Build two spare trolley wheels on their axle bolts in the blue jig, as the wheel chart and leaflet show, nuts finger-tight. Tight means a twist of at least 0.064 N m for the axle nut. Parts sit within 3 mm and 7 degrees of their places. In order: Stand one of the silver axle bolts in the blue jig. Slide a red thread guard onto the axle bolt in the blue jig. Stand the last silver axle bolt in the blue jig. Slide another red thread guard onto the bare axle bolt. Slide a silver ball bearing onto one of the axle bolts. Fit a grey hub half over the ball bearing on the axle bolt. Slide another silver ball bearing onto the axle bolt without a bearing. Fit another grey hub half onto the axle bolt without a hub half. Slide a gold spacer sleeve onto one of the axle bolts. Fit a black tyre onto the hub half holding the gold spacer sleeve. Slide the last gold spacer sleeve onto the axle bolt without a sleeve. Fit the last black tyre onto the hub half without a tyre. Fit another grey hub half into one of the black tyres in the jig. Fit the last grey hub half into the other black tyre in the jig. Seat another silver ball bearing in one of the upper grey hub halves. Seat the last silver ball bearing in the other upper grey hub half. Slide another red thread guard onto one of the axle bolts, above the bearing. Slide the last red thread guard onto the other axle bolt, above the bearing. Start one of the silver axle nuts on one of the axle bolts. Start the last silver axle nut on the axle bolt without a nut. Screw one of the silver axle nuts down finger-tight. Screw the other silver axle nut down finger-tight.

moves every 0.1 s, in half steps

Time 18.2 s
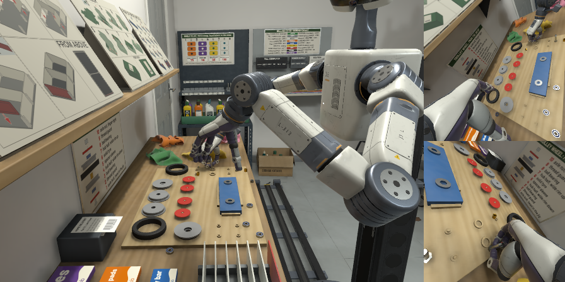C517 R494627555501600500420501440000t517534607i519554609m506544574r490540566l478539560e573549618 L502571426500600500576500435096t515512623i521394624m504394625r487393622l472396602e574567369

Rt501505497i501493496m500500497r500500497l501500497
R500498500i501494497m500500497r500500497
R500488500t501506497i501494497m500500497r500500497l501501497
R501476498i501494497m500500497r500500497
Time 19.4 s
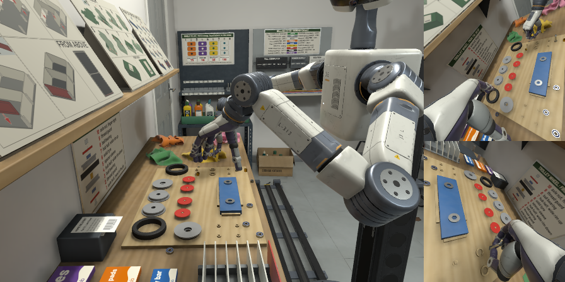C517 R498608536499600498427498432000t518535606i519553608m507544564r490541557l478541551e569546617 L502571426500600500576500435096t515512623i521394624m504394625r487393622l472396602e574567369

R521496386499488502500m500501499r500501499l500501499
R522500384499488502500
R523500383499490502500
R522500384497490501500i501493496r499501500
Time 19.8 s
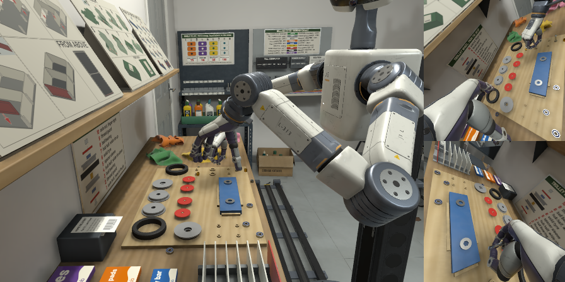C517 R502608514498600498432497427000t518535606i519553608m507545563r490542556l478542551e558552608 L502571426500600500576500435096t515512623i521394624m504394625r487393622l472396602e574567369

R521500382497490501500e441528431
R520500383498488503500e442524427
R521500382498488503500
R523500383499488502500
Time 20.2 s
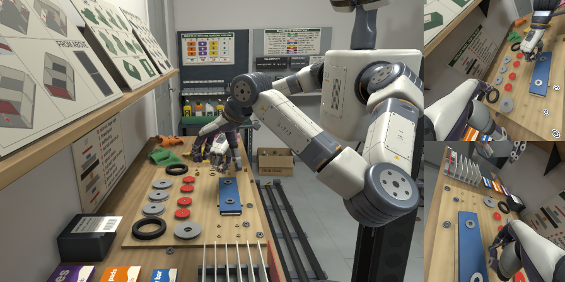C517 R506608491497600496438495422000t518535606i519553608m507545563r489543556l478542551e547557594 L502571426500600500576500435096t515512623i521394624m504394625r487393622l472396602e574567369

R523500383497490501500
R521504389497490501500
R516524413499490502500
R509544442499490502500
